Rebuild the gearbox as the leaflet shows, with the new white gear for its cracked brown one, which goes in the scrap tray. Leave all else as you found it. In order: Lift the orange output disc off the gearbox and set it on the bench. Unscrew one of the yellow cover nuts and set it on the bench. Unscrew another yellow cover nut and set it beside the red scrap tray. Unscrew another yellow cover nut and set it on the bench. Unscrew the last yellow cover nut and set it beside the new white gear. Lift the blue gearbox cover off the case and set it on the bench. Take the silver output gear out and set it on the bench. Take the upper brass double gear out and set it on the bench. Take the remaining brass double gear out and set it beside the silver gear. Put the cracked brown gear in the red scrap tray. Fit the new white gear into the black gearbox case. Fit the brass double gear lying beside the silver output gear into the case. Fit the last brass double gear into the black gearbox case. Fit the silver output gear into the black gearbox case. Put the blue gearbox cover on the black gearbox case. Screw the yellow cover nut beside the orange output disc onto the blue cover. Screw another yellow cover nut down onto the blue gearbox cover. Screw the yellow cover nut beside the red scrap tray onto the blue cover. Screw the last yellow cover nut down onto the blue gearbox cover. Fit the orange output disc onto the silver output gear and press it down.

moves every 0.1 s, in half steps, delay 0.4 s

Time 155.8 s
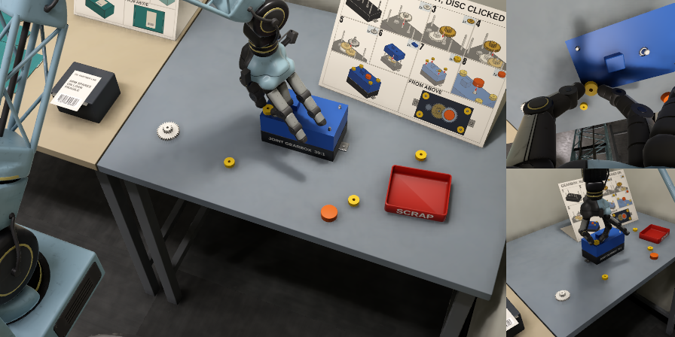C553 R489792508500600500584500446019t500479676i530628654m500521677r470626655e419646457

R504502499500400500500t500501499
R504502499500400500500t500502499
R502502499500400500500t500505497
R502502499500400500500t500508497
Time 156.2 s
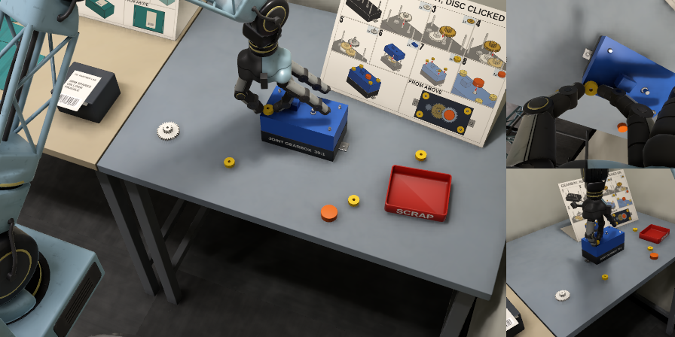C553 R489792508500600500599500517019t500479676i530628654m500521677r470626655e426645451

R502502499500400500500t500510496
R502500500500400500500
R502500500500402500500e539504464
R500502500500402502500
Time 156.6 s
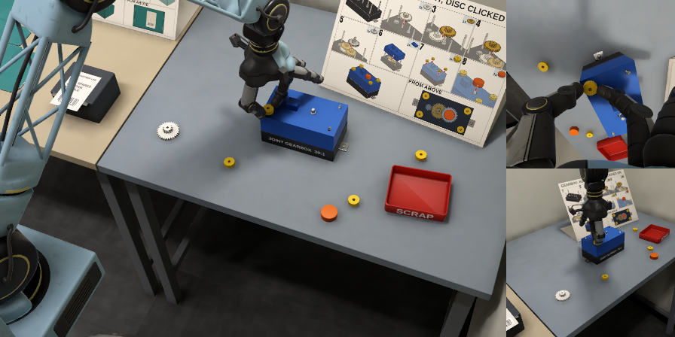C553 R489792508500600500569500573020t500477676i530628654m500520676r470626655e430645446

R502502499500400502500
R500500500500400500500
R500500500502400500500
R500502500500400500500
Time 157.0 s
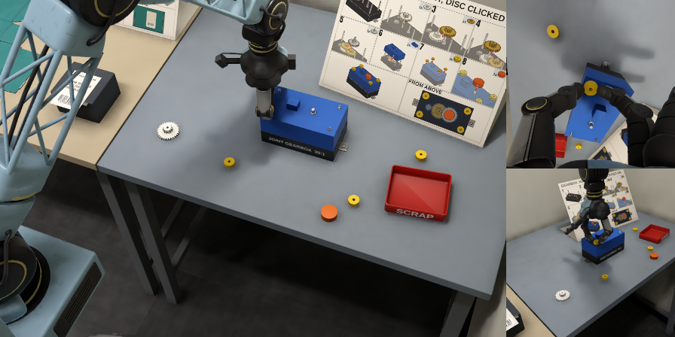C553 R489792508501600500493500600019t500478675i530628654m500521676r470626655e440645438

R500502500500402500500
R498500500500402502500
R499502498500402502500
R499502498500402500500
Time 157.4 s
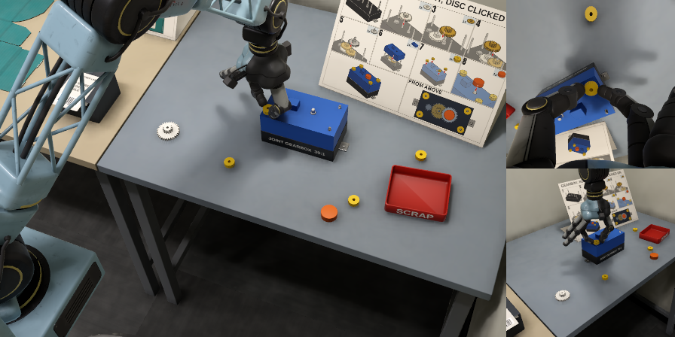C553 R489792508500600500428500569019t500479675i530628654m500522677r470626655e447647431

R499500498500402500500
R499502498500402500500t500501501
R499502498500404500500
R499502496500408500500t500502502
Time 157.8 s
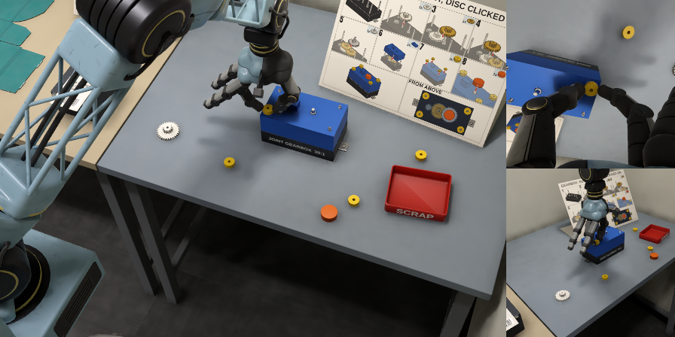C553 R489792508500600500400500502019t500479675i530628654m500521677r470626655e454650424

R500504498500438500500t500505501
R502502499500474500500t500508499
R500502498t500510497
hold
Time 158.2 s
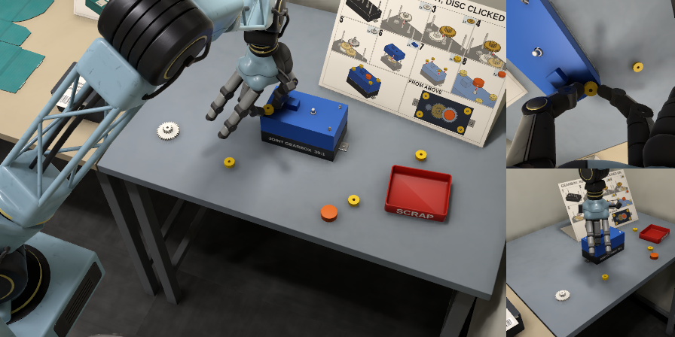C553 R489792508500600500424501435020t500476677i530628654m500520676r470626655e461655418

Rt500502498m500494498
R499504498498492501500t500500499m500497499
R499504498498478501500t500499501m500499500
R500502498500476500500t500500501m500501500
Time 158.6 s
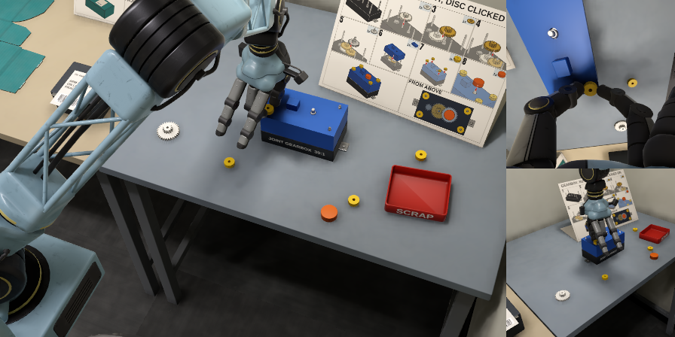C553 R489792508500600501439501421020t500478678i530628654m500520676r470626655e462655417

R500500498500484500500
R500496500500524500500t500499500m500502500e493496503
R500490500500570500500t500499499m500503500
R498488500500594500500t500494499i500499501m500507501
